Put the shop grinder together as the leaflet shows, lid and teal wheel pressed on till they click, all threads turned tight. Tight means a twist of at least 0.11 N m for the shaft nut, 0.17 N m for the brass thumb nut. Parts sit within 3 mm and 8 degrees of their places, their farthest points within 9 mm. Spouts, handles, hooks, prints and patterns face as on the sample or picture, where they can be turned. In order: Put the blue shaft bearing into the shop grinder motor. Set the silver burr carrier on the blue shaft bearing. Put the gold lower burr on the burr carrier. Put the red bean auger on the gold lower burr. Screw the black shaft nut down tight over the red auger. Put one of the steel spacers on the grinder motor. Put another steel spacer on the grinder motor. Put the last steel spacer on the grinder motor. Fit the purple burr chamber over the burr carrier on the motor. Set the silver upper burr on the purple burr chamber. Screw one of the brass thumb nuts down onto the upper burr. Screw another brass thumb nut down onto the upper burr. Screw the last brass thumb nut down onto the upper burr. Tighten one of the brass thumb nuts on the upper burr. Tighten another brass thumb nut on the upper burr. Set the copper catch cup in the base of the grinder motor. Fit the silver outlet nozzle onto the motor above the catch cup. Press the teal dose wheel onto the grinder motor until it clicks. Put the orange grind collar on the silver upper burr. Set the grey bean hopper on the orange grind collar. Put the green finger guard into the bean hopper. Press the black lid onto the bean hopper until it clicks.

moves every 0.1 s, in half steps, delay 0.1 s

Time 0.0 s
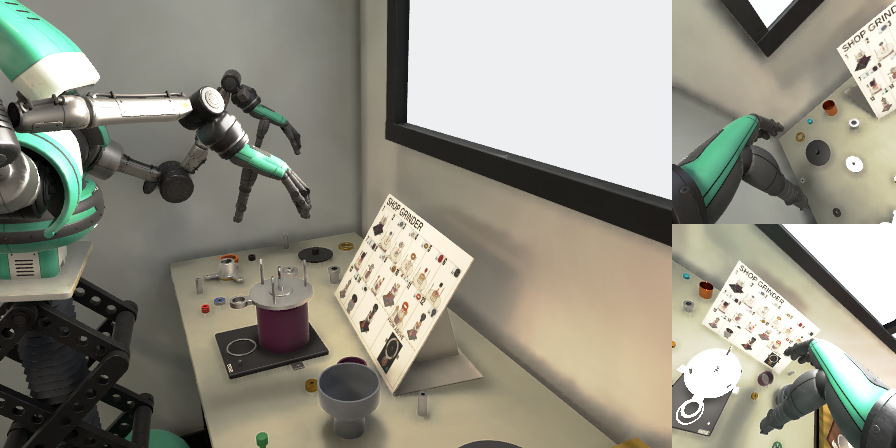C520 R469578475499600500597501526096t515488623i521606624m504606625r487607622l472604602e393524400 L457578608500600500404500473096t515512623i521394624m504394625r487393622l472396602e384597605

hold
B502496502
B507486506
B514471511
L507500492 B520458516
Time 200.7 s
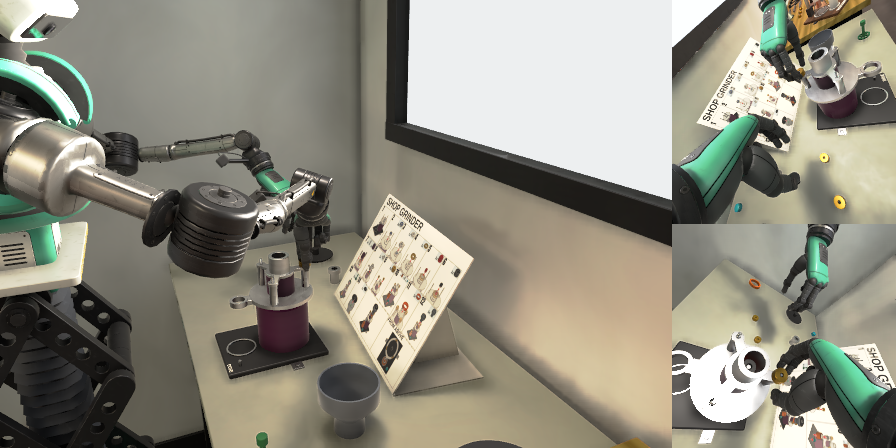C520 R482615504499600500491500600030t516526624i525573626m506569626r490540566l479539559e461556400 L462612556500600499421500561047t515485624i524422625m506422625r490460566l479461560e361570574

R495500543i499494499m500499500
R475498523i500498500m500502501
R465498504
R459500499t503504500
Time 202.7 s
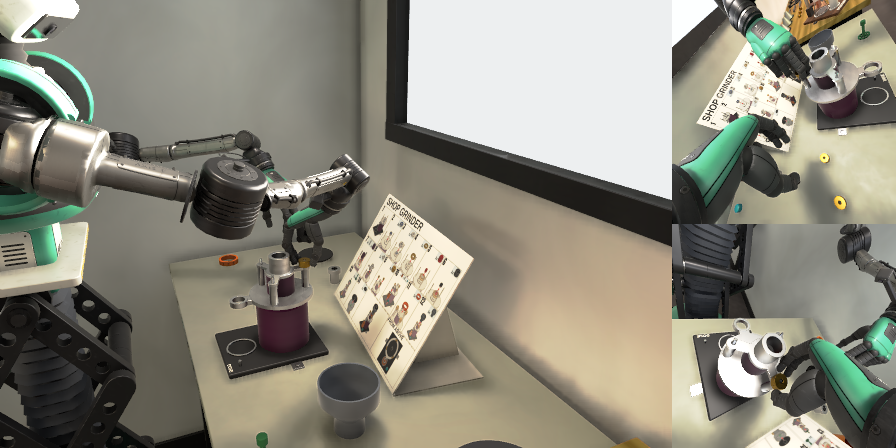C520 R480616506499600500411500546027t515526624i523568625m506568625r490540566l479539559e461555428 L462612556500600500421500561047t515485624i524422625m506422625r490460566l479461560e362570574

hold
hold
R500500500
Rt500504500i500495500m500495500
hold
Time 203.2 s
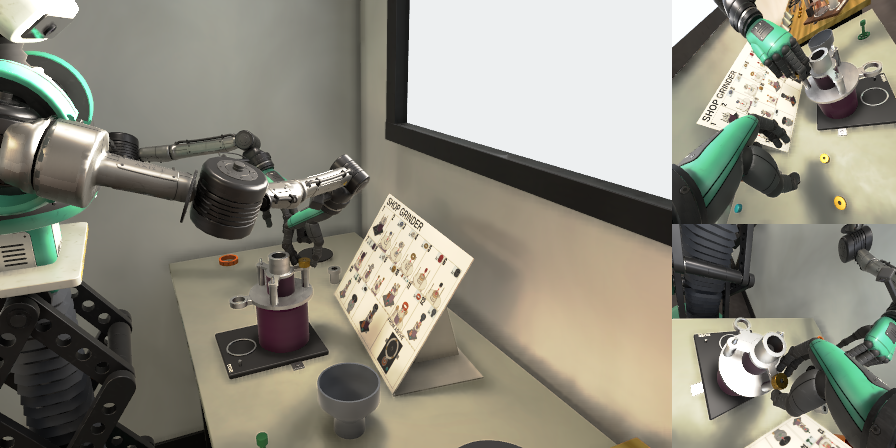C520 R480616506500600500411500546027t515526624i523568625m506568625r490540566l479539559e461555429 L462612556500600500421500561047t515485624i524422625m506422625r490460566l479461560e361570574

R498500499500502500500t500504500i500501500m500495500
Rt500499500i500501499m500495500
R501500498500504500500m500498500
Rt501509498i500493499m500496498r500500499l500500499
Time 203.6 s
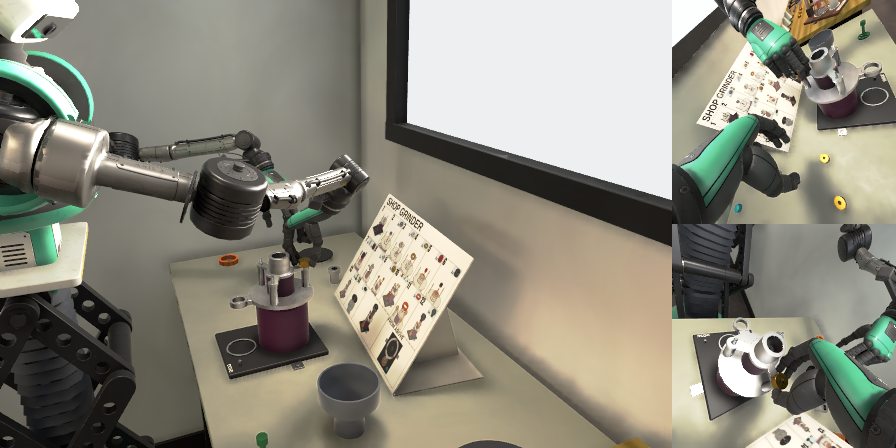C520 R480616506500600499412500547022t515528624i524567625m506563626r490540566l479539559e461555428 L462612556500600500421500561047t515485624i524422625m506422625r490460566l479461560e361570574

R501500498500512500500t502520494i499488498m499491496r500500497l500500498e505496485
R498500499500526500500t503527491i498485496m499487494l501500497
R500500497500536500500m499489495r500500497
R497500497500540500500t504526491m500489495r500500497l501501497
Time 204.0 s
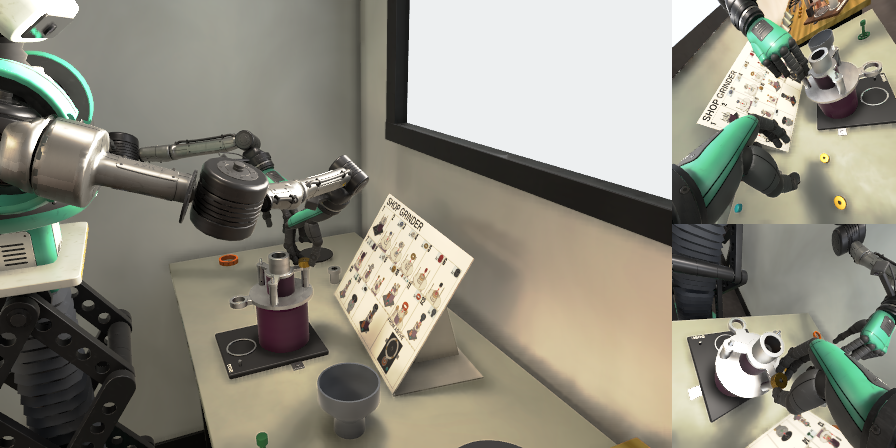C520 R480616506500600499417500555017t514530624i524563625m506561625r490540564l479539558e461555425 L462612556500600499421500561047t515485624i524422625m506422625r490460566l479461560e361570574

R498500499500540500500r500500497
R498498499500540500500r500500497l500500498
R498498499500542500500t506525490m499488495r500500497l500500498
R497498497500542500500
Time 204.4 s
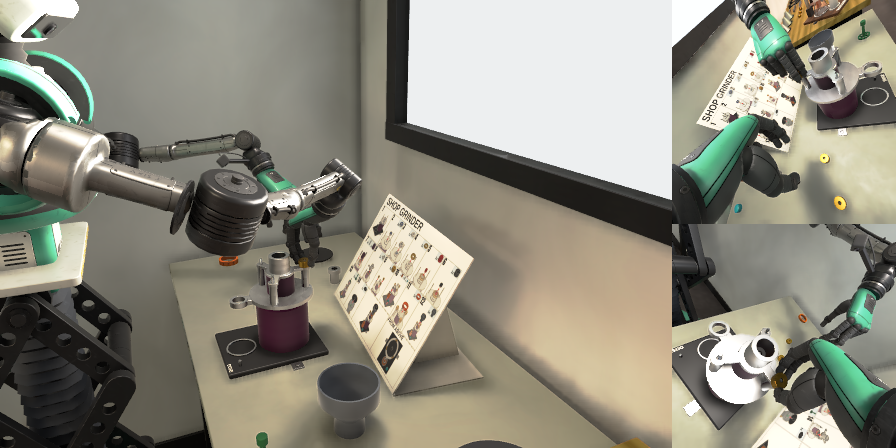C520 R480616506500600499435501576016t512531624i523562625m507561625r490540560l479540555e462557417 L462612556500600499421500561047t515485624i524422625m506422625r490460566l479461560e361570574

R496498499500542500500e501496459
R497498500500540500500t507525491i498488496r499501498l500501498
R497498500502540501500
R497498500502542501500
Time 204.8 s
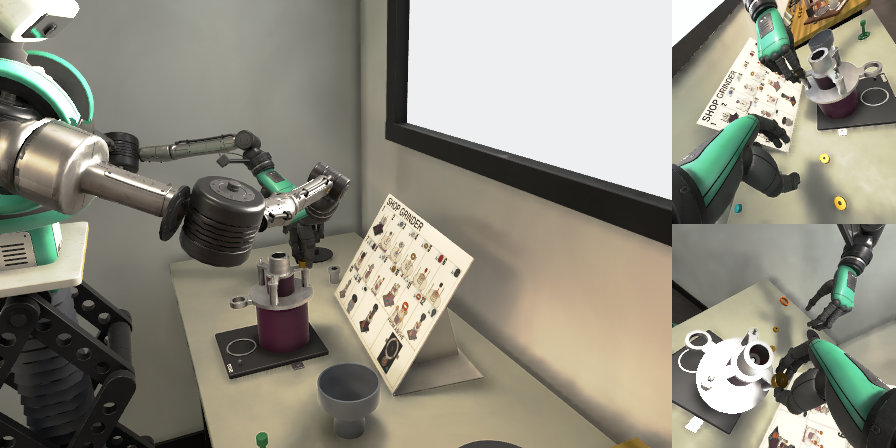C520 R480616506500600499459501591016t513531624i523563625m506561625r490540558l479540553e462557409 L462612556500600500421500561047t515485624i524422625m506422625r490460566l479461560e361570574

R497498500500542500500r500501499l500501499
R499498502500542500500
R500498500501540498500
R500498500501540498500t509526490r500502499
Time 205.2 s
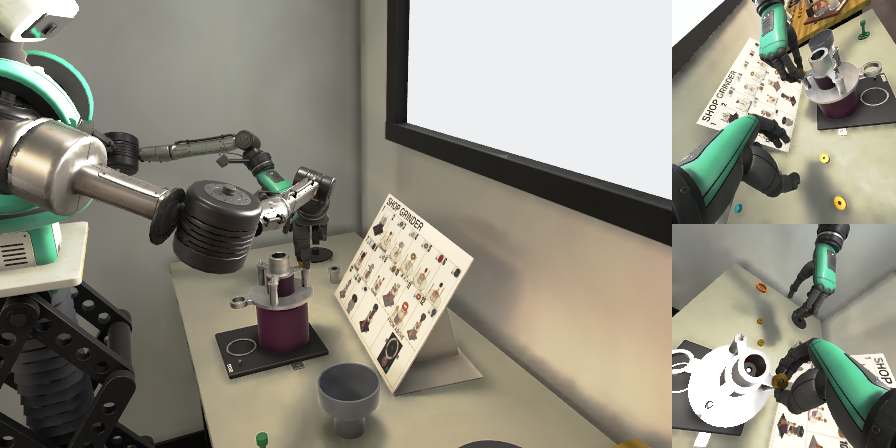C520 R480616506499600499487501599016t512531624i523562625m506561625r490541556l478541551e462557403 L462612556500600500421500561047t515485624i524422625m506422625r490460566l479461560e361570574

R500498500500536500500
R500498500500526500500e502492494
R500498500500518500500
R500498500500516500500
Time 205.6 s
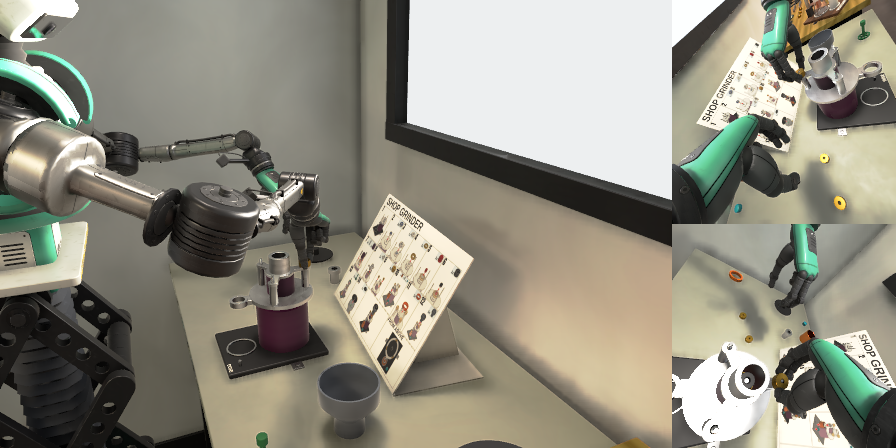C520 R480616506500600500511501599016t511531624i523561625m506562625r490543556l478541551e462556400 L462612556500600500421500561047t515485624i524422625m506422625r490460566l479461560e361570574

R500498500500516500500
R500498500500514500500
R500498500500510500500t511526490
R502498501500506500500
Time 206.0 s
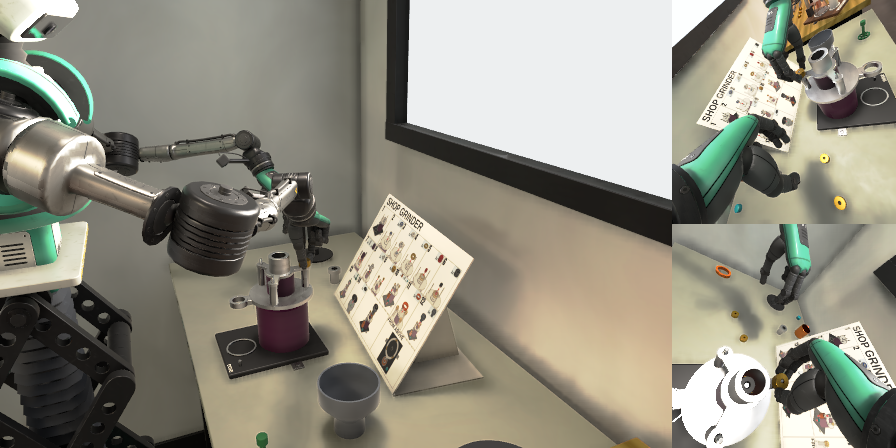C520 R480616506500600500520500598016t511531624i523561625m506562625r490543556l478541551e462556400 L462612556500600500421500561047t515485624i524422625m506422625r490460566l479461560e361570574

hold
hold
R500498500t509520494i498492498m500490496 L501516496500496500500t500497500i500503500m500503500
R500498500500500500500t503507498i499497499m500496498 L502538489500490500500t500495500i500505500m500505500
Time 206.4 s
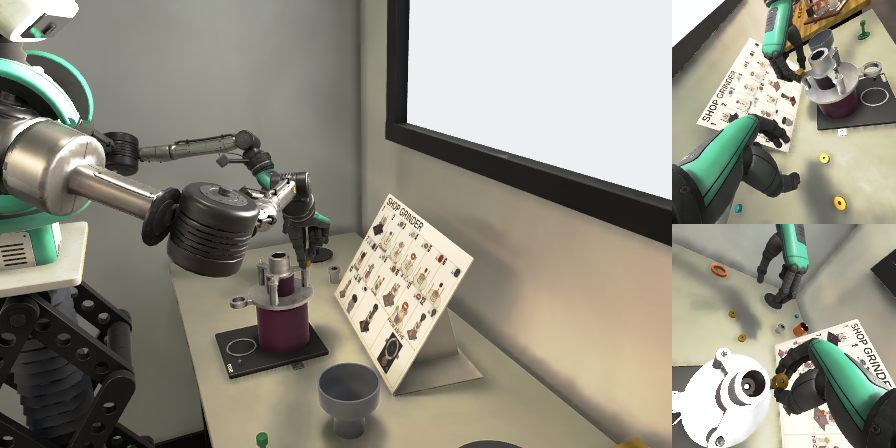C520 R480616506500600500523500597016t512531624i524561625m506562625r490543556l478541551e462556400 L462612556500600500421500561047t515485624i524422625m506422625r490460566l479461560e361570574

Rt500499500i500501500m500501500 L503572481500484500500m500505500
R500498500500502500500t500499500i500501500 L505594475500480500500t500498500i500501500m500501500
Rt501499500i500502500m500502500 L504608474500478500500t500491499i499505499m500504499r500500499l500500499
R500498500500500500500t501498500i500502500m500502500 L505606475501478498500t500499500i500501500m500501500r499500500l500501500
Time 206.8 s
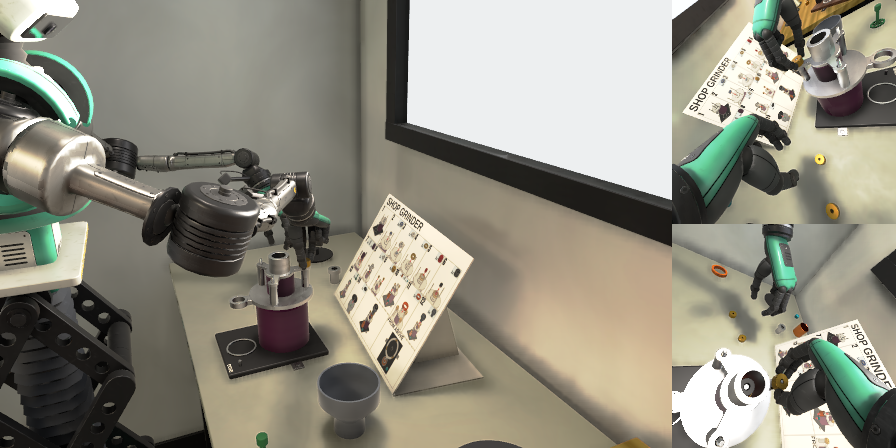C520 R480616506500600500523500597020t511528624i524563625m506564626r490543556l478541551e462556400 L463625553500600499415500553038t515480624i524427625m506427625r490460566l479461560e360575571

Rt501496500i500505500m500505500r500499501l500499501 L505594478501482498500t500492499i500505500m500505499r500500499l500500499
R500496500t502496500i500505500r500499502l501498503 L504578483501486498500t500503500i500498500m500499500r500500501l500500501
R501482496t502498500i500503500r500498506l500498505 L502556489500490500500
R503468490t502499500i500502500r500499504 L501536493500494500500
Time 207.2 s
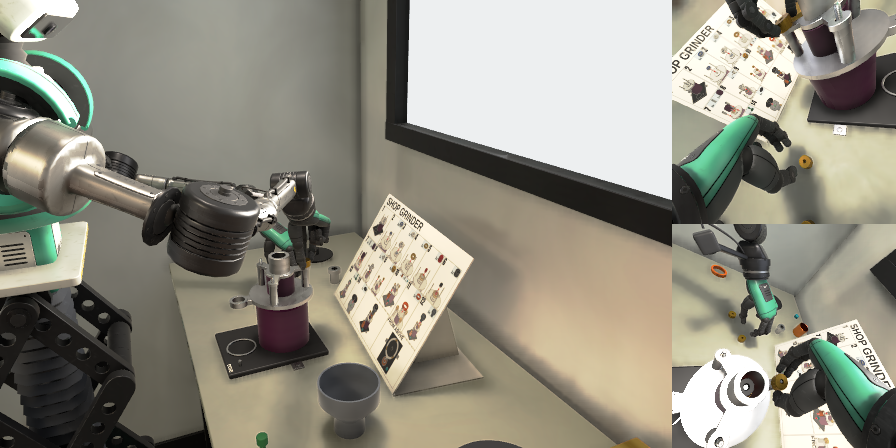C520 R480615506500600500522500597028t512525624i524567625m506568626r490542557l478540552e462556400 L464645548500600500409500542029t515475624i524430625m506430625r490460565l479461559e361582565

R509464474500494500500r500497504l500500502 L501518496
R517472456500488500500t501500500r500498503l500501503 L500506497501498498500
R530488428499482502500r500499503
R537498411499476502500r500500502
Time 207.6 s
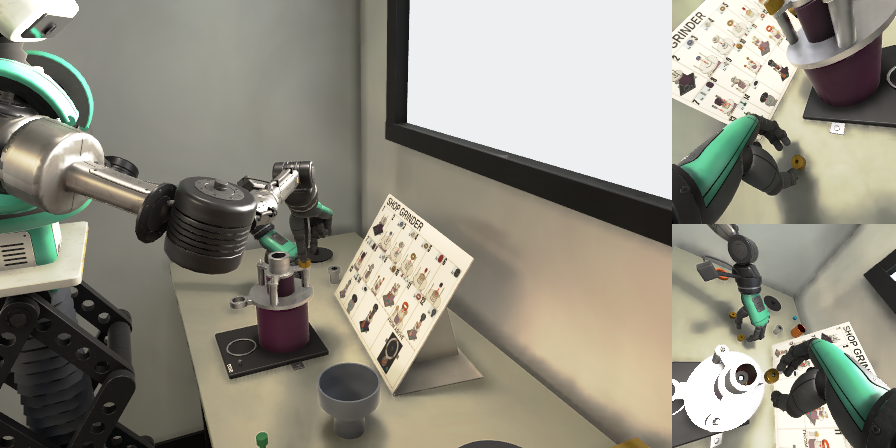C520 R482609501500600500519500598030t514524624i524569625m506569626r490539562l478539556e462553395 L464650547500600500408500539036t515479624i523428625m506428625r490460566l479461560e361584563

R543506397500474500500r500500502l501500501
R543508395500472500500r500500502
R543510395500472500500r500501501e481488449
R545508396499472502500r500501501l500499501 L500500500
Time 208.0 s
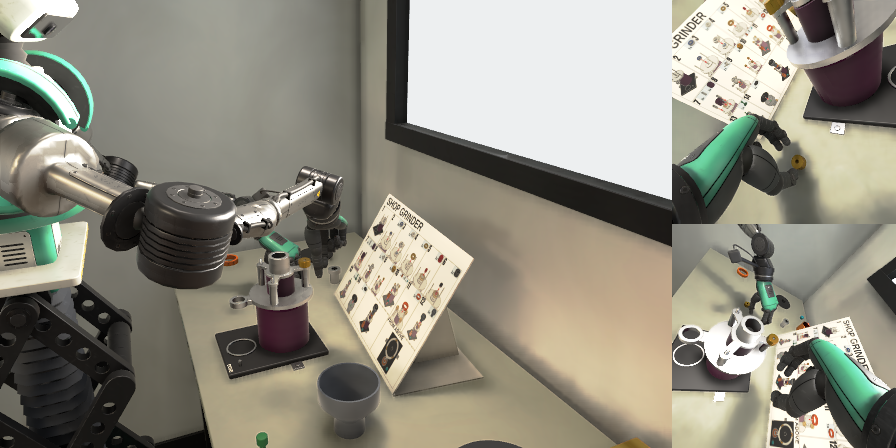C520 R490610481500600500501500600030t514524624i524569625m506569626r490539565l479540558e458551382 L464650547500600500408500539036t515479624i523428625m506428625r490460566l479461560e361584563

R545510396499472502500
R545510396500472500500
R543508397498472499500
R541508403498474499500
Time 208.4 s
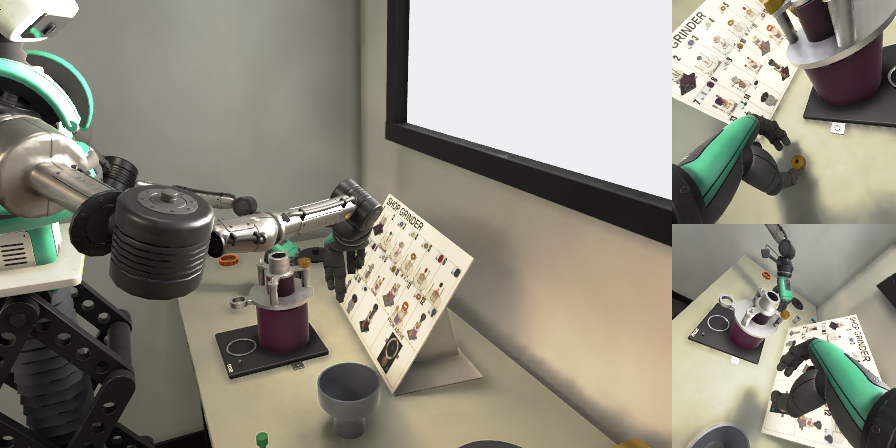C520 R499612460499600500482500598030t514524624i524569625m506569626r490540566l478539559e454550374 L464650547500600500408500539036t515479624i523428625m506428625r490460566l479461560e361584563

R533510418500478500500
R526512436500482500500
R519512456497488500500
R513510472497492500500e506494505
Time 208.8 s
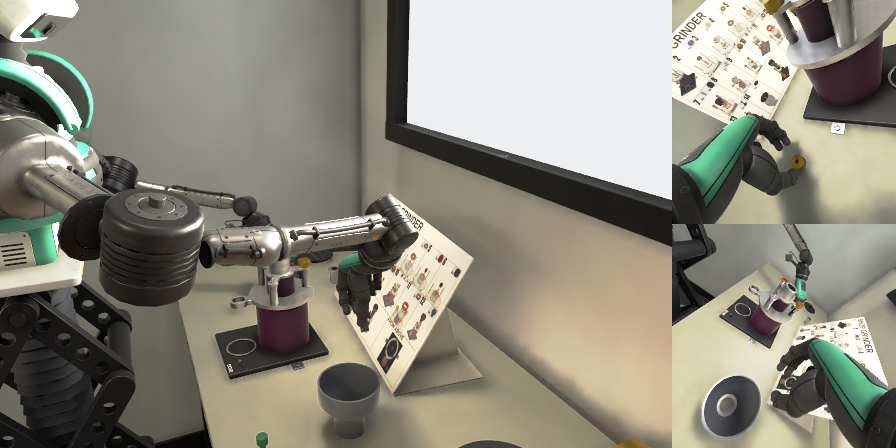C520 R506614443499600500467499594030t514524624i524569625m506569626r490540566l478539559e453550372 L464650547500600500408500539036t515479624i523428625m506428625r490460566l479461560e361584563

R506508487
hold
hold
hold
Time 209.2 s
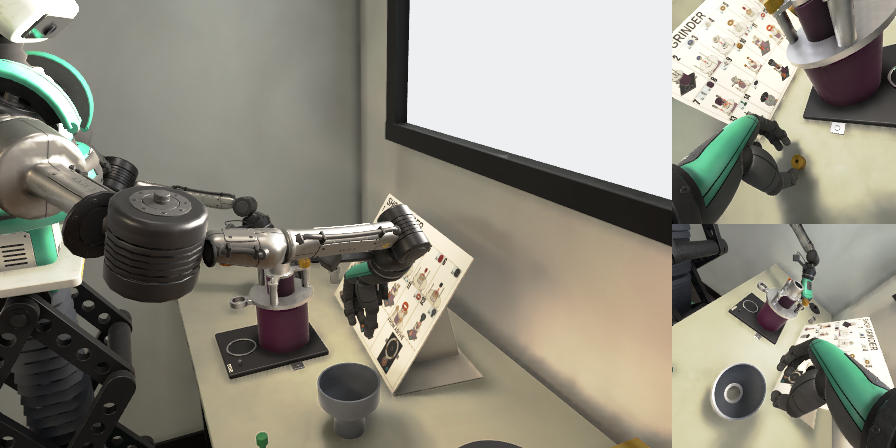C520 R508615439499600499463500593030t514524624i524569625m506569626r490540566l478539559e454549373 L464650547500600500408500539036t515479624i523428625m506428625r490460566l479461560e361584563

hold
L500512500
L498524499
L498534499
L500536500
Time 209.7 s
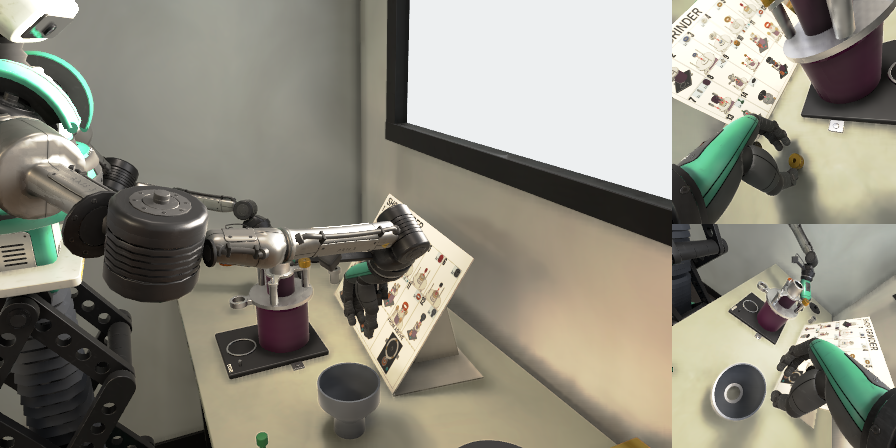C520 R508615439499600499463501593030t514524624i524569625m506569626r490540566l478539559e454549373 L464653547500600500408500539036t515479624i523428625m506428625r490460566l479461560e361584562

L500532500
L500522500
L500510500
hold
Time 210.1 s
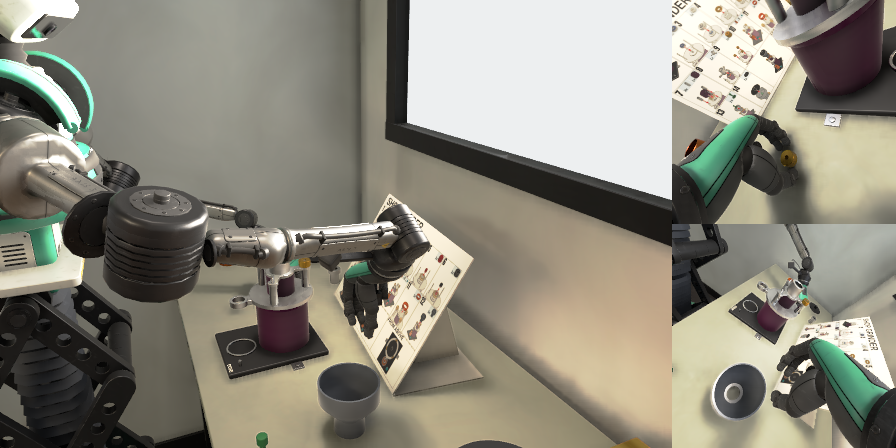C520 R508615439499600499463501593030t514524624i524569625m506569626r490540566l478539559e454549373 L464659547500600500408500539036t515479624i523428625m506428625r490460566l479461560e362586560

hold
Lt500498500i500501500m500502500
Lt500496500i500504500m500504500
hold
Lt500496500i500504500m500504500
Li500504500m500504500
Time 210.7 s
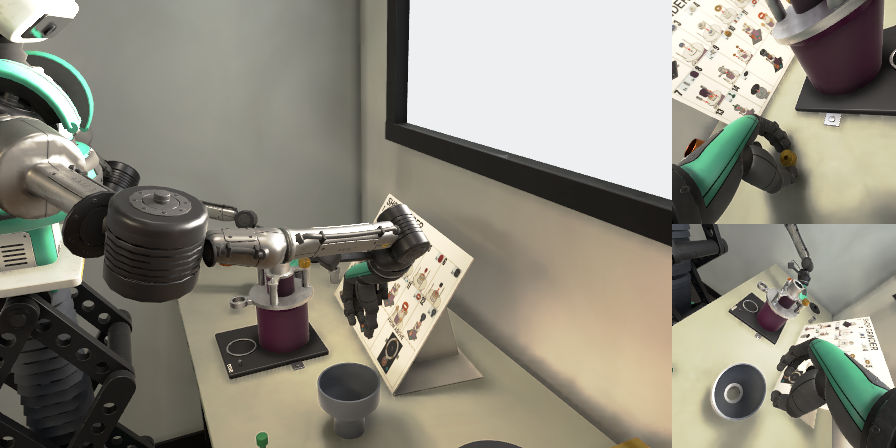C520 R508615439499600499463501593030t514524624i524569625m506569626r490540566l478539559e454549373 L464659547500600500408500539029t515475624i523431625m506431625r490460566l479461560e362586560

Lt500497500m500504500
Li500504500m501504500
Lt500497500i500504500m501504500
Lt500497500i500504500m500504500
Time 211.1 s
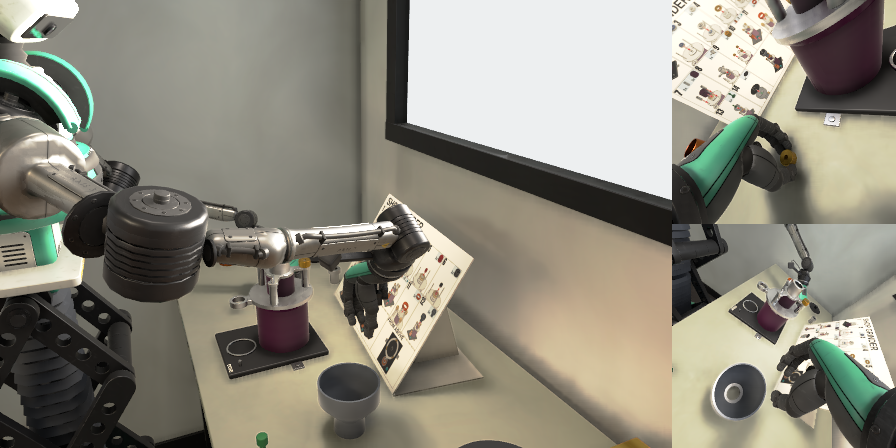C520 R508615439499600499463501593030t514524624i524569625m506569626r490540566l478539559e454549373 L464659547500600500408500539022t515473624i523435625m506436625r490460566l479461560e362586560

Lt500501500i500504500m500499500
Li500504500
Lt500496499i500500499m500502499r500500499l500500499
Lt501490498i500501499m500505499r500500497l500500497
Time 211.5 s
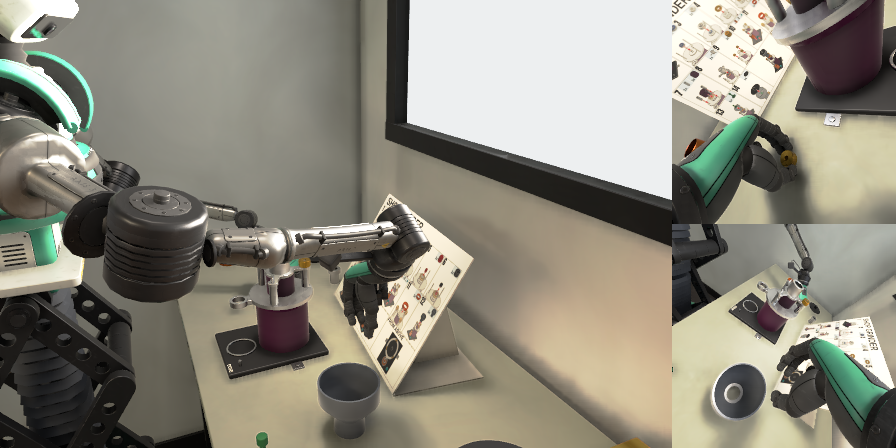C520 R508615439499600499463501593030t514524624i524569625m506569626r490540566l478539559e454549373 L464659547500600500408500539021t515474624i524439625m506436625r490460566l479461560e362586560

Lt500493499i500499500m500504499l501500497
Li500502500r500500497
Lt500495499i499503499m500503499r500500497l501499497
Lt500493499i499504499m500504499r500500497
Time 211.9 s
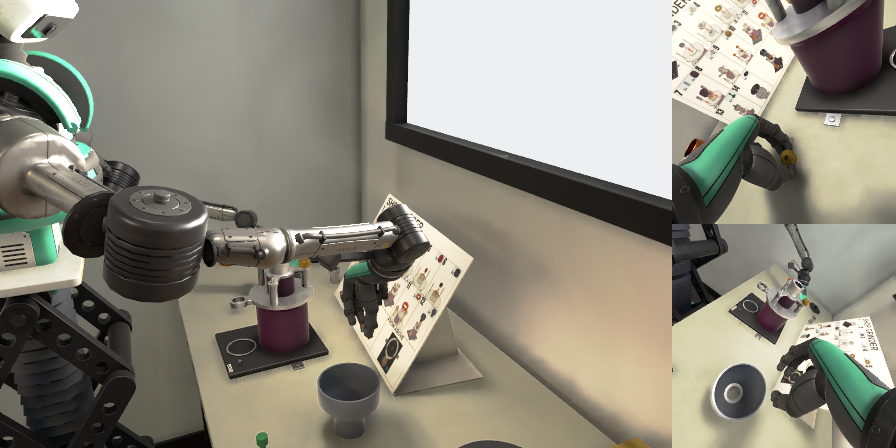C520 R508615439499600499463501593030t514524624i524569625m506569626r490540566l478539559e454549373 L464659547500600500408500539019t515471624i524437625m507437625r490460563l479461557e362586560

Lr500500497
Lt501492498m499505498r500500497l500500498
L500498500t501491498l500500498
L500482497i500504499r500499498l500500498
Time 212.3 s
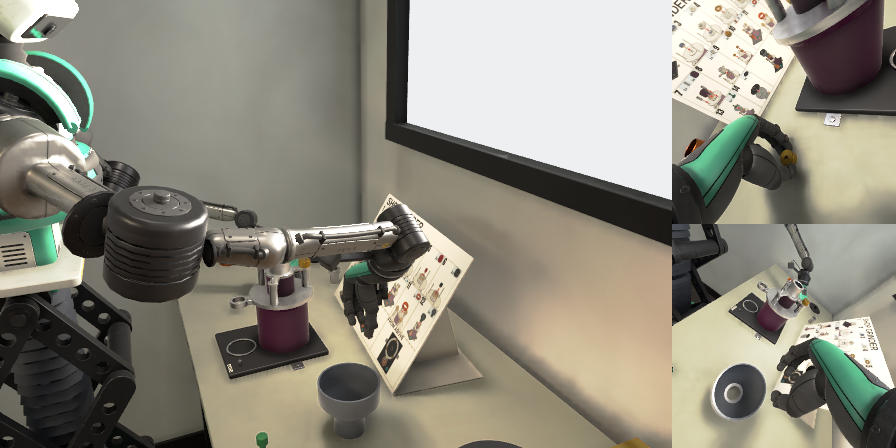C520 R508615439499600499463501593030t514524624i524569625m506569626r490540566l478539559e454549373 L464659547500600500408500539018t515471624i523438625m506438625r490460559l479460554e362586560

L499462492500496500500r500499498l500499498
L500436476500490500500
L500418460500484500500r499499499
L502408446500478500500t501490497i499505498m500505498r499499499l500499499
